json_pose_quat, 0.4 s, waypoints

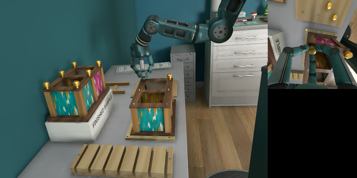R 347 364 159, 0 -1 -100, -80 -60 1, 20, tips 0 -19 152, 15 9 152, -16 9 152. Base. Camera -560 735 525, 86 -30 -40, -37 -92 -11
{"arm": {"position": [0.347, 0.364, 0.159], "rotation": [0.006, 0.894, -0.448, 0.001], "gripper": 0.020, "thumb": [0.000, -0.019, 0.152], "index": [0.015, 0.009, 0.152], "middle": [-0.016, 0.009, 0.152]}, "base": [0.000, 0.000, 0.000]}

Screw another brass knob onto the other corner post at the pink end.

{"arm": {"position": [0.347, 0.365, 0.159], "rotation": [0.001, 0.641, -0.767, -0.002], "gripper": 0.004, "thumb": [0.000, -0.009, 0.148], "index": [0.002, 0.001, 0.145], "middle": [-0.002, 0.001, 0.146]}}
